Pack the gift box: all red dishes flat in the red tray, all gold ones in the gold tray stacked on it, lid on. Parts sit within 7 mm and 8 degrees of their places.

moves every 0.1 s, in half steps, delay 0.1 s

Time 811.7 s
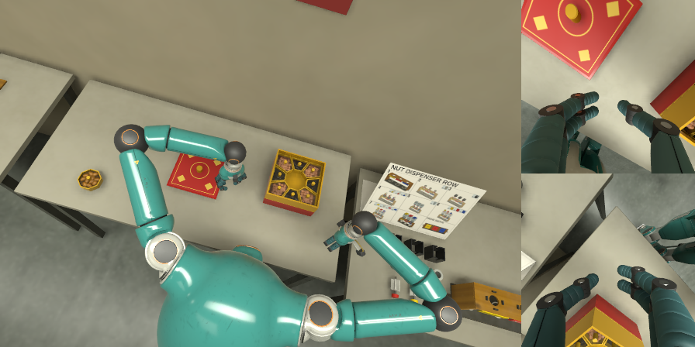C562 R609757317500600500416500445026t500478646i512521647m488521647e655699258 L508760368498600497594503535026t500522646i512479646m488479647e438691367

L399500505
L399498505
L401498507
L401500507
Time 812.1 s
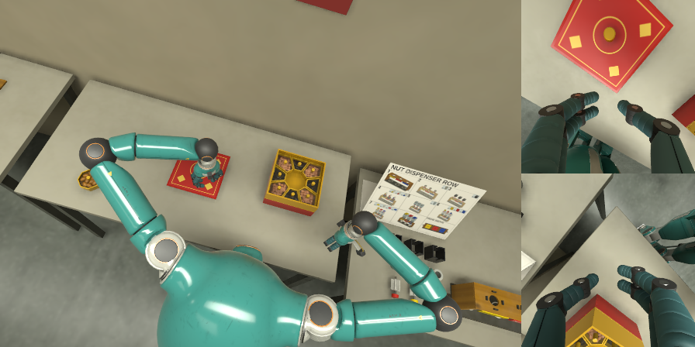C562 R609757317500600500416500445026t500478646i512521647m488521647e655699257 L484760370498600498594502535026t500522646i512479646m488479647e413694351

L399500505502498501500
L399500505
L401500505
L399500506
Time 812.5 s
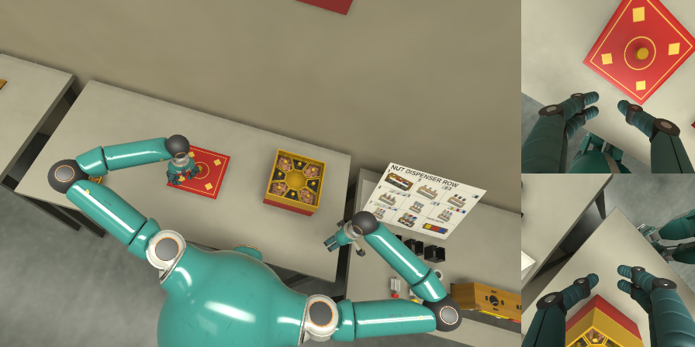C562 R609757317500600500416500445026t500478646i512521647m488521647e655699257 L465760371499600499593501536026t500522646i512479646m488479647e402695338

L399500506e463512422
L399498506e468516426
L399498505
L399500505501500503500
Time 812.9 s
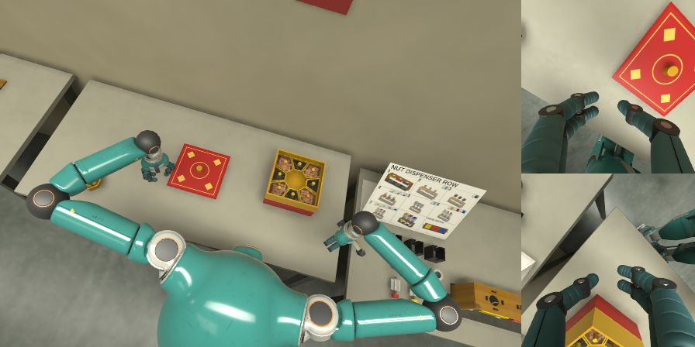C562 R609757317500600500416500445026t500478646i512521647m488521647e655699258 L443760372500600498593501536026t500522646i512479646m488479647e393698321

L401500505
L401500507
L399500506e491510457
L399502505e494512462
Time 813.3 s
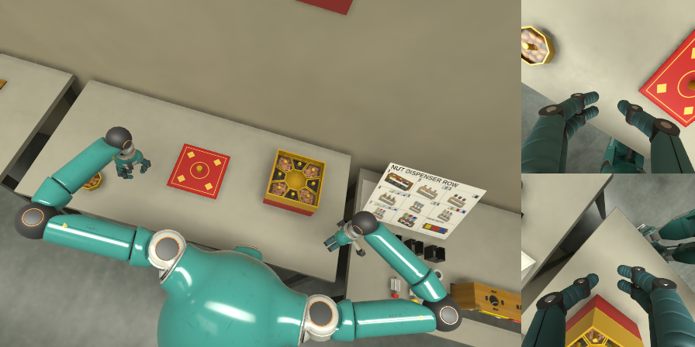C562 R609757317500600500416500445026t500478646i512521647m488521647e655699258 L419760373499600499593501536026t500522646i512479646m488479647e389700306

L399506505e496508469
L399516505e497506478
L399530506502500501500
L399546506
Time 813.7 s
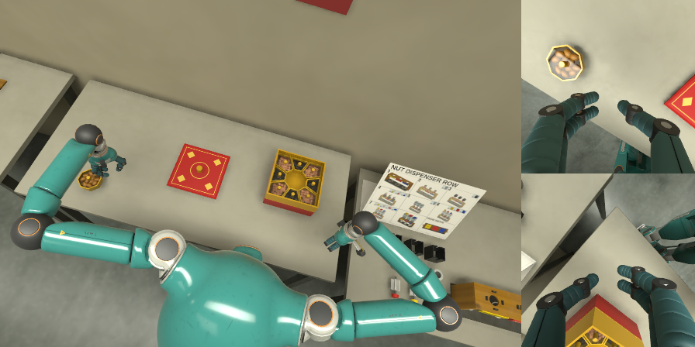C562 R609757317500600500416500445026t500478646i512521647m488521647e655699258 L397764375500600499593500536026t500522646i512479646m488479647e389701301

L404556504
L410560504e499510510
L425552503
L444540503
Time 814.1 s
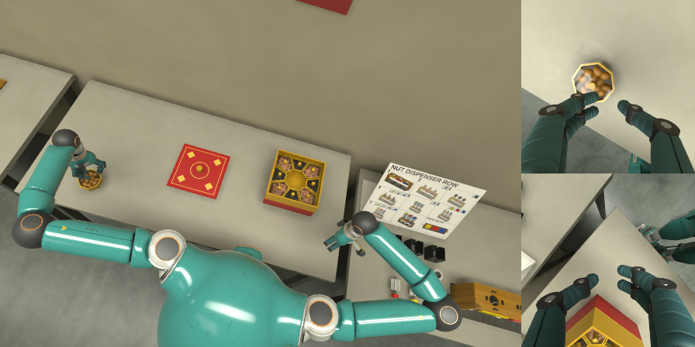C562 R609757317500600500416500445026t500478646i512521647m488521647e655699258 L380775375500600499593500536026t500522646i512479646m488479647e389702303

L468524502
L487512502
L496504501
hold
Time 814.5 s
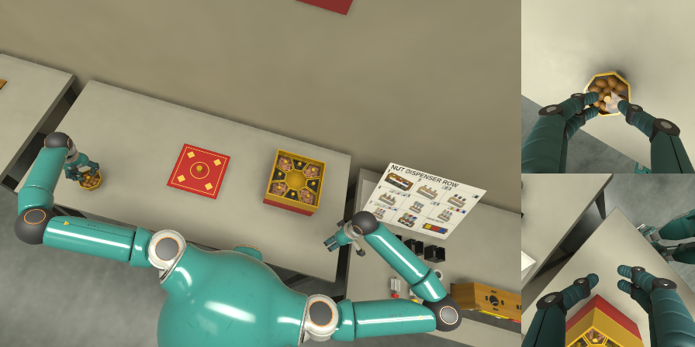C562 R609757317500600500416500445026t500478646i512521647m488521647e655699258 L374779376500600500593500536026t500522646i512479646m488479647e389702305

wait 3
L501500498t500495500i500505500m500506500
L502504494
L503510492t500495500i500505500m500506500
L503516492t500495500i500505500m500506500
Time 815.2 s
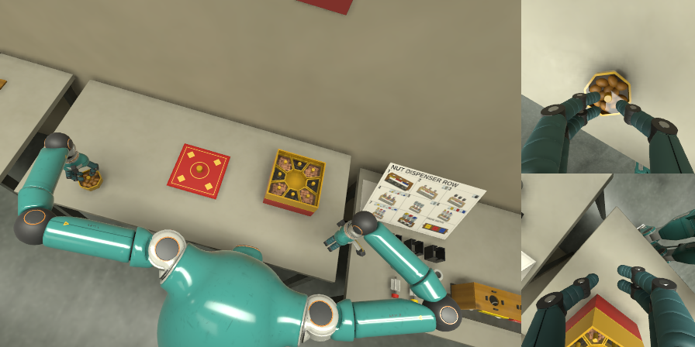C562 R609757317500600500416500445026t500478646i512521647m488521647e655699258 L374780375500600500593500536017t500518646i512483647m488484647e389702304

L502522494t500495500i500505500m500506500
L501524496t500495500i500505500
L502518501t500497499i500502499m500503499
L502510501t500494498i500505499m500505498
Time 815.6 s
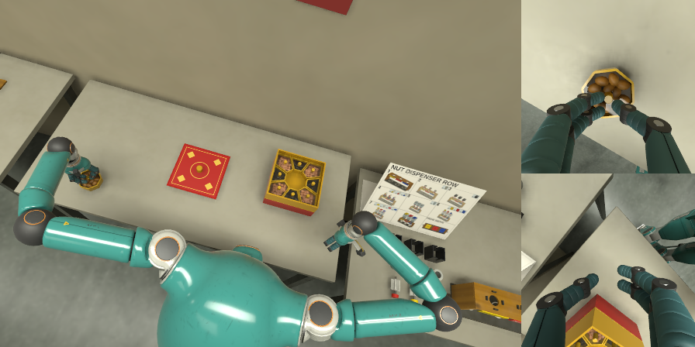C562 R609757317500600500416500445026t500478646i512521647m488521647e655699258 L374784374500600500593500536007t500513646i512488647m488489647e389703305

L500506500i500506498m500505498
Lt500494498i500507498m500505498
Lt500493497i500508497m500504498
Li500509497m500503499
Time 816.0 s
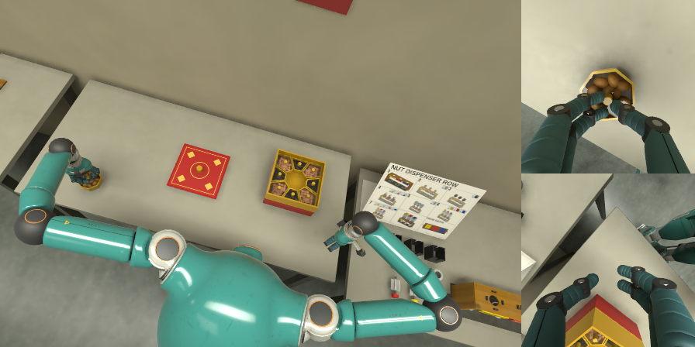C562 R609757317500600500416500445026t500478646i512521647m488521647e655699258 L374785374500600500593500536003t500511645i512487647m488495645e389702305

Lt500492497i500510497m500503499
hold
Lt500490496i500511496m500503499
Li500512495
hold
Lt500491496i500511496
Lm500499500
Lt500492497
Li500510496
L500500500
L500494500
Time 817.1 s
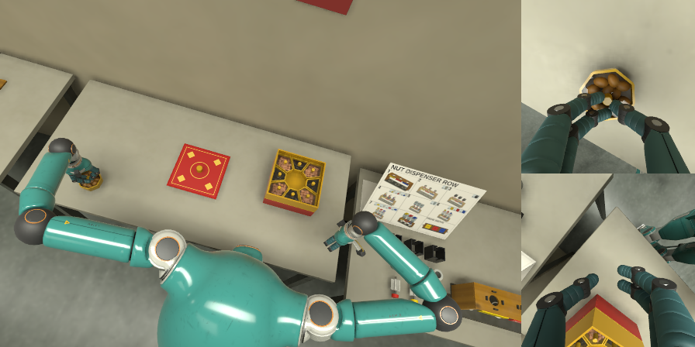C562 R609757317500600500416500445026t500478646i512521647m488521647e655699258 L374785374500600500593500536001t500510645i512487647m488498643e389702305

L502480501
L508460501e498502487
L521442501
L535430501
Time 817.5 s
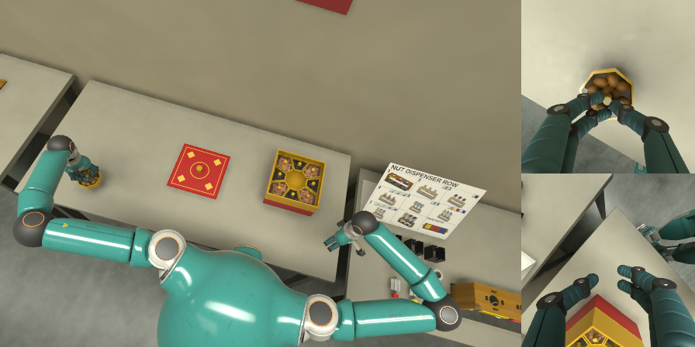C562 R609757317500600500416500445026t500478646i512521647m488521647e655699258 L376779374500600500593500536001t500510645i512487647m488498643e389702303

L556426502t500494497
L573424503
L583430504e501498498
L589436504501500498500t500493497i500511496e500502506
